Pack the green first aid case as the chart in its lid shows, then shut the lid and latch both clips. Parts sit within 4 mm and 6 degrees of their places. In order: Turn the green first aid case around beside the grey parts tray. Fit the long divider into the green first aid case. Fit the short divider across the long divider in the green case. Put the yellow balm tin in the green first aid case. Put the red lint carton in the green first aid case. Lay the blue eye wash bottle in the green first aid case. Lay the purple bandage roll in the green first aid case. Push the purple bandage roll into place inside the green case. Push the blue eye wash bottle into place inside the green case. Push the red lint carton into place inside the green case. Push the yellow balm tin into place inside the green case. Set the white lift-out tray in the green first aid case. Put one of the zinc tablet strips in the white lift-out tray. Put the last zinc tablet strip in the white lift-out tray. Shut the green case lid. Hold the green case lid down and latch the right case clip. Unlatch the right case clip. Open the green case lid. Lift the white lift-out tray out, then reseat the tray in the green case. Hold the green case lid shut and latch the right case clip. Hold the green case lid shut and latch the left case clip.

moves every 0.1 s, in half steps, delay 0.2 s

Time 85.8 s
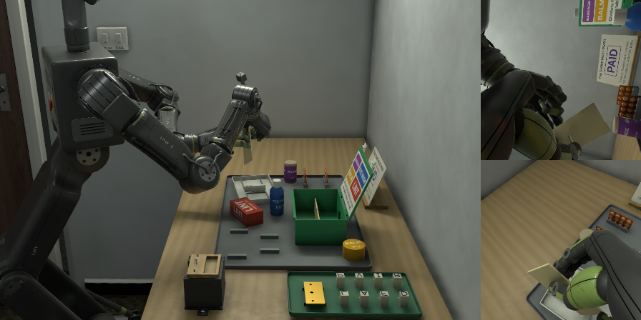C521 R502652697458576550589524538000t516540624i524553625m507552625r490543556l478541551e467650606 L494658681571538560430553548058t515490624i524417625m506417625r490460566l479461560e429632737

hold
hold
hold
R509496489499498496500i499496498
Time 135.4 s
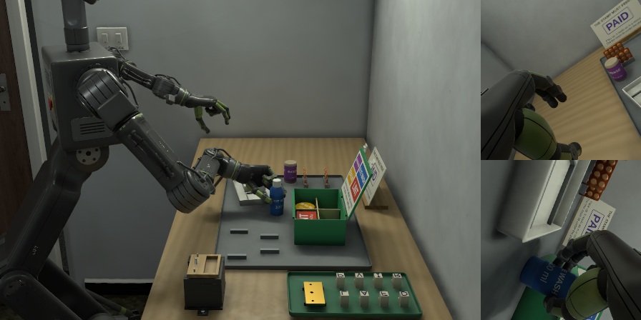C521 R521686648564540435568509573037t515520624i524572625m507571625r491540561l479539555e462653587 L476655733542591502409542497058t515490624i524417625m506417625r490460566l479461560e375607780

R499496498
R499490498r500501497l500501498
R499482498e509492499
R498470497503502501500e511490495
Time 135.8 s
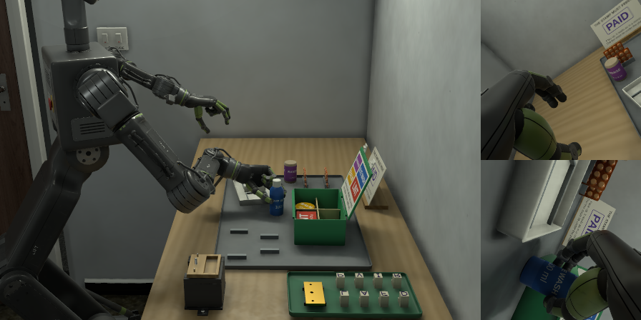C521 R521685648564540435568509573037t515520624i524572625m507571625r491540558l479540553e462653587 L476655733542591502409542497058t515490624i524417625m506417625r490460566l479461560e375607780

R494458494507502500500r499501499l500501499e511490491
R490444488516504502500 Le504496499
R484434479527506504500
R481424472538510506500r500502499l500501499
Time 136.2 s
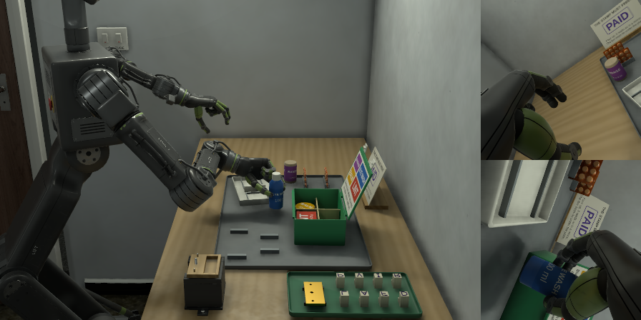C521 R520677647563544436569505572037t515520624i524572625m507571625r490541557l479541552e464651584 L476655733542591502409542497058t515490624i524417625m506417625r490460566l479461560e375606780

R481424464546512508500
R491434461550514507500
R506448458550514507500
R522464457549514509500
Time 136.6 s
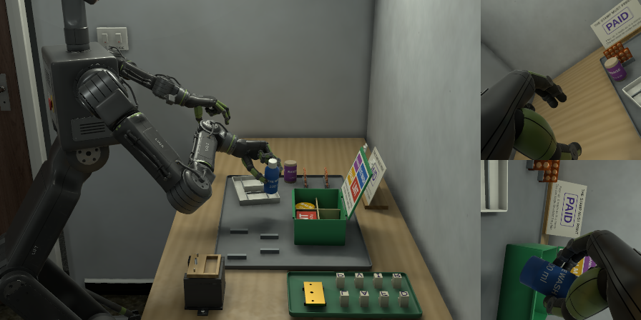C521 R517663640555567450575487565037t515520624i524572625m507571625r490543556l478542551e462648574 L476655733542591502409542497058t515490624i524417625m506417625r490460566l479461560e375606780

R532476455549514509500
R537482454550512507500e479478439
R538482456550512507500e478476441
R538484456550514507500e475478447
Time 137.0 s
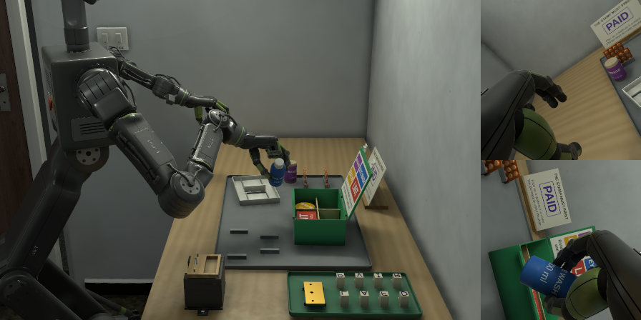C521 R523658632545585474582472549037t515520624i524572625m507571625r490543556l478542551e458645562 L476655733542591502409542497058t515490624i524417625m506417625r490460566l479461560e375606780

R540488455549514506500e470482455
R547498455548512507500
R555508456545512506500
R565520457542512506500
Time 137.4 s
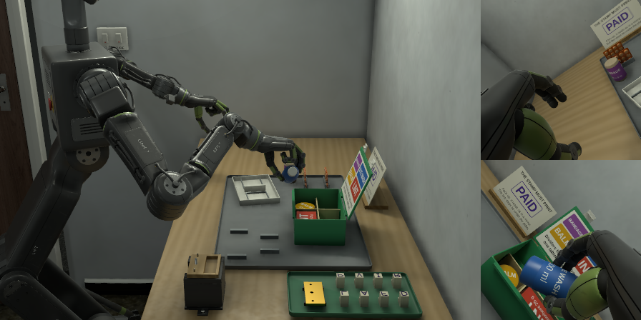C521 R532657624538593504588463528037t515520624i524572625m507571625r490543556l478542551e452641551 L476655733542591502409542497058t515490624i524417625m506417625r490460566l479461560e375606780

R572530460539510505500
R573536462537508505500
R568536465534508504500
R552526473526508502500
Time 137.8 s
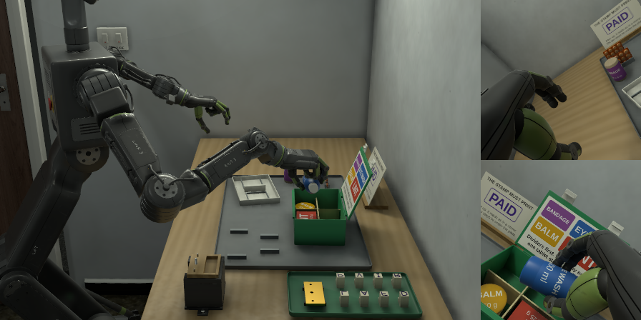C521 R548664616534590529592462510037t515520624i524572625m507571625r490543556l478542551e450641550 L476655733542591502409542497058t515490624i524417625m506417625r490460566l479461560e375606780

R534516482517506501500 L497498499
R514506493
R502500499503500501500
R498496501500500500500
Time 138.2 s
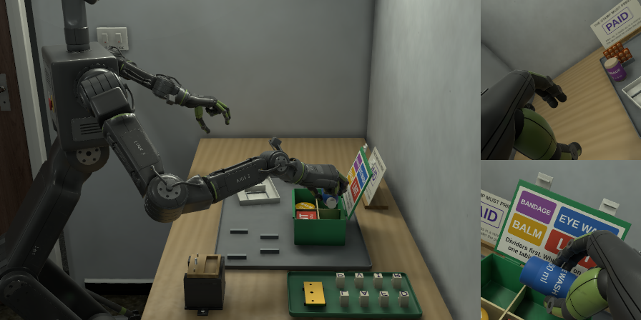C521 R556668612533586540593463501037t515520624i524572625m507571625r490543556l478542551e452642553 L476655733542591502409542497058t515490624i524417625m506417625r490460566l479461560e375606780

hold
hold
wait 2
R495496503
R496496505
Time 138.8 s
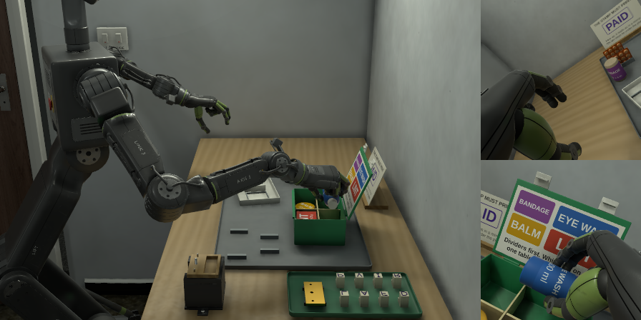C521 R556668612533586540593463501037t515520624i524572625m507571625r490543556l478542551e452642553 L476655733542591502409542497058t515490624i524417625m506417625r490460566l479461560e375606780

hold
hold
hold
R496502498501498502500
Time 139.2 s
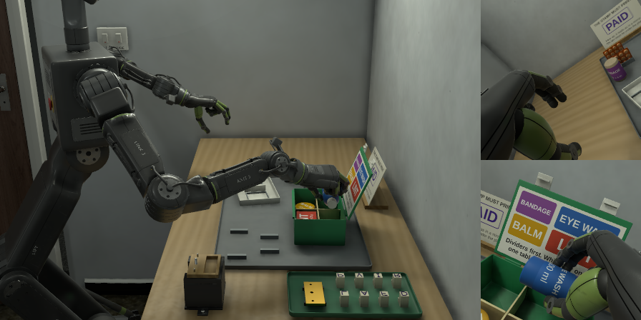C521 R556668613533586540593463501037t515520624i524572625m507571625r490543556l478542551e452642553 L476655733542591502409542497058t515490624i524417625m506417625r490460566l479461560e375606780

R496508498503496505500
R496518498503496505500
R496526498502496503500
R496534498
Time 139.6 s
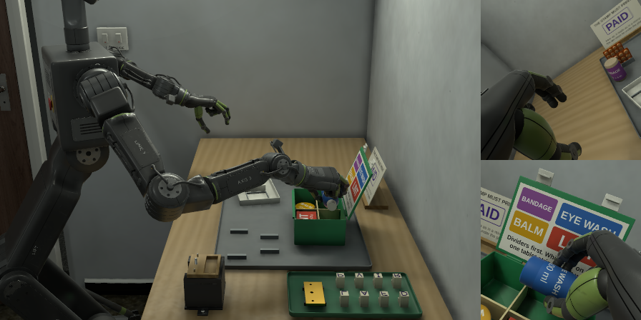C521 R556671613530586542594466503037t515520624i524572625m507571625r490543556l478542551e452641552 L476655733542591502409542497058t515490624i524417625m506417625r490460566l479461560e375606780

R497534499
R497530499
R497522499
R497514499
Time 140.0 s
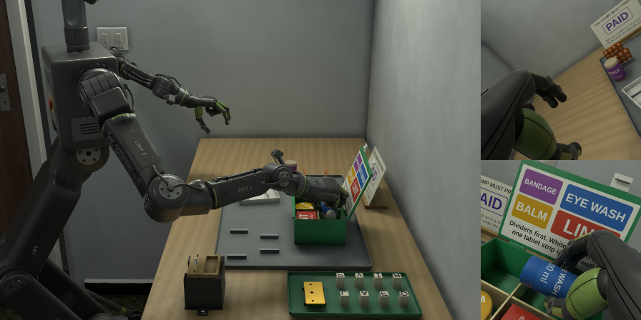C521 R556678613529586542594466504037t515520624i524572625m507571625r490543556l478542551e452643553 L476655733542591502409542497058t515490624i524417625m506417625r490460566l479461560e375606780

R498508501
Ri500493499m499494498
hold
R499500498
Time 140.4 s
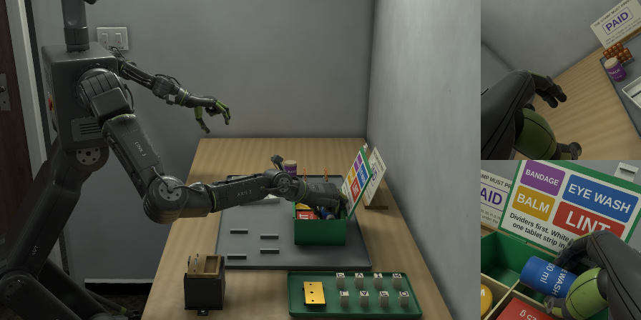C521 R555680613529586543594466504037t515519624i524572625m507570625r490543556l478542551e451644554 L476655733542591502409542497058t515490624i524417625m506417625r490460566l479461560e375606780

hold
hold
hold
R498498497498502501500
hold
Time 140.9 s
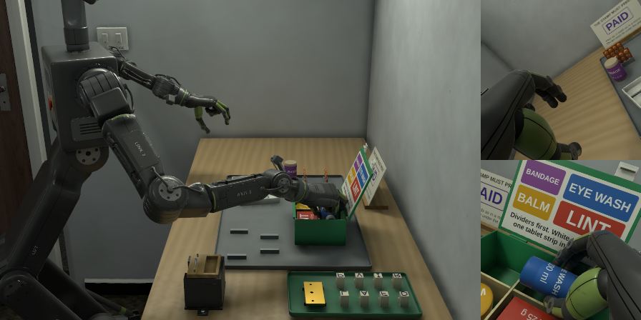C521 R555681613529586542594466504037t515519624i524572625m506570625r490543556l478542551e451644554 L476655733542591502409542497058t515490624i524417625m506417625r490460566l479461560e375606780

R497498499t501511498i499495499m499496499
Rt500504500i500498500m500499500
R497498499501500502500t500499500i500501500m500501500
Rt500497500i500502500m500502500
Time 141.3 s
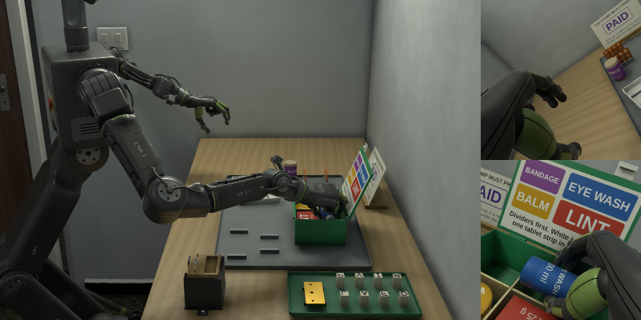C521 R555681612529586541594466503037t515520624i524572626m506571625r490543556l478542551e451644554 L476655733542591502409542497058t515490624i524417625m506417625r490460566l479461560e375606780

hold
hold
Rm500501500
Rt500497500
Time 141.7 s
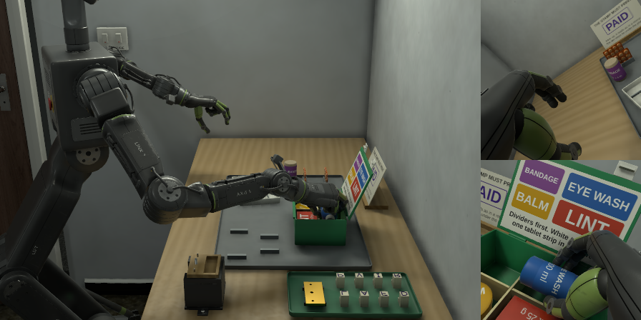C521 R555681612529586542594467503039t515519624i524574626m506572625r490543556l478542551e451644554 L476655733542591502409542497058t515490624i524417625m506417625r490460566l479461560e375606780

R497498499t500496500m500502500
R497488499
R496476501
R498458501t500499501i500501500m500502500r500499501l500499501
R498444501t500502500m500501500r500497503l500500503
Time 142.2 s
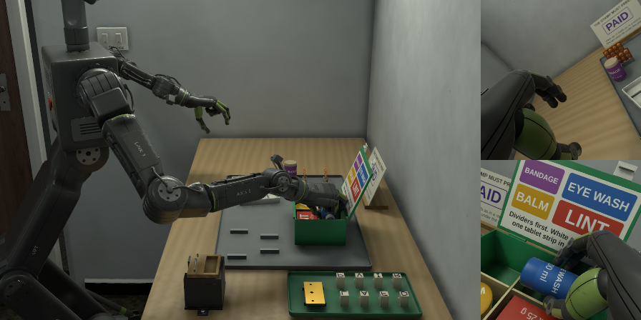C521 R555679612529586542594467503043t515516624i524574626m506574625r490543556l478542551e451643553 L476655733542591502409542497058t515490624i524417625m506417625r490460566l479461560e375606780

R498438501r500498506l500499504
R498446501r500499504l501497504
R498466501t500501500r500500503l501498505
Rr500500502l500500503
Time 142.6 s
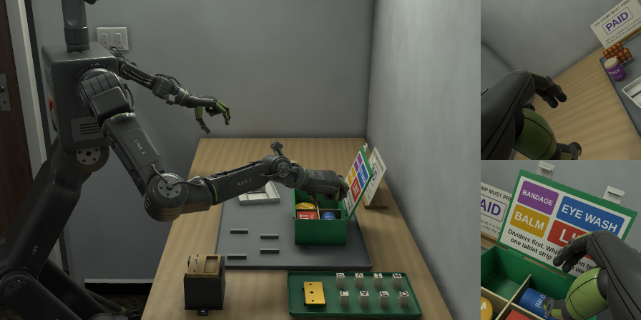C521 R555668612529586542594467503043t515518624i524575626m506575625r490540560l478541554e453640551 L476655733542591502409542497058t515490624i524417625m506417625r490460566l479461560e375606780

Rr500500502l500500503
Rr500500502
Rr500500502
Rr500500502
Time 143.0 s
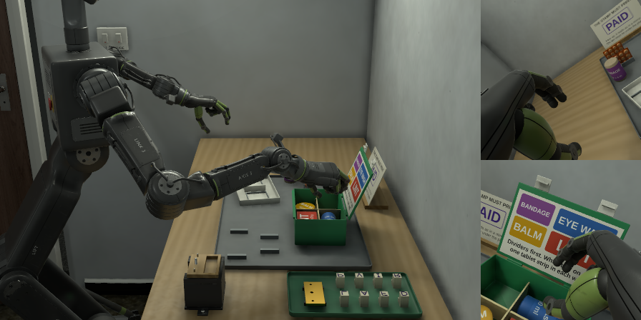C521 R555666612529586542594467503042t515518624i524575626m506575625r490540564l478539559e453639551 L476655733542591502409542497058t515490624i524417625m506417625r490460566l479461560e375606780

R493496507496498498500t500493500i500507500m500508500r500500502
R484494523491494494500
R470490546482488490500m500506500
R459488568474482486500
R448484585467476483500
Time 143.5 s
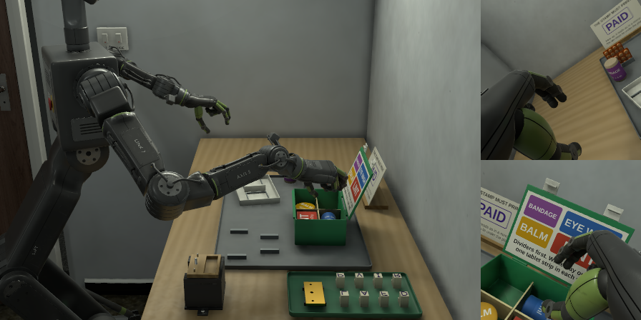C521 R552665617530588537593464510055t515512624i524582626m506582625r490540566l478539559e453641552 L476655733542591502409542497058t515490624i524417625m506417625r490460566l479461560e375606780

R442484593465474483500
R440484595463472481500
R440484597462472479500e524512537
R440486597462472479500
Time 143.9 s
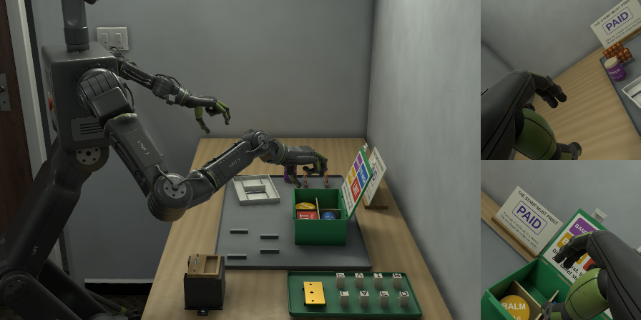C521 R540662636538590520583457536056t515511624i524582626m506582625r490540566l478539559e455644557 L476655733542591502409542497058t515490624i524417625m506417625r490460566l479461560e375606780

R440486595463472481500
R445490594463472481500
R453500596463472481500
R466514597462472479500
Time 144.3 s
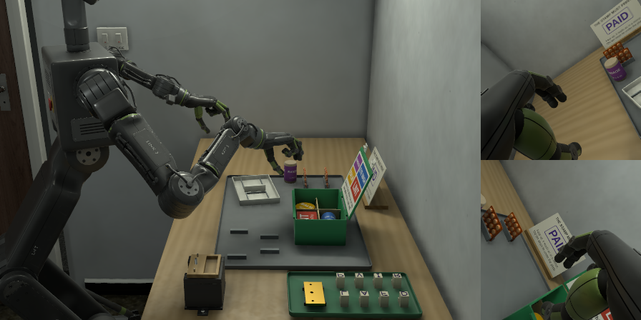C521 R528659656549587504566460564056t515511624i524582626m506582625r490540566l478539559e461647569 L476655733542591502409542497058t515490624i524417625m506417625r490460566l479461560e375606780

R478528598460470479500
R487540597460470479500
R493544595461470480500
R495546594462470479500e522490581
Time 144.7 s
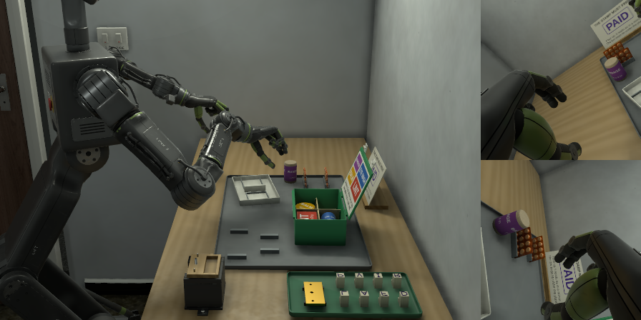C521 R523665677564577491544473586056t515511624i524582626m506582625r490540566l478539559e466649586 L476655733542591502409542497058t515490624i524417625m506417625r490460566l479461560e375606780

R495546594461470478500
R495546590462470479500
R495544587463472481500
R495536573470476484500
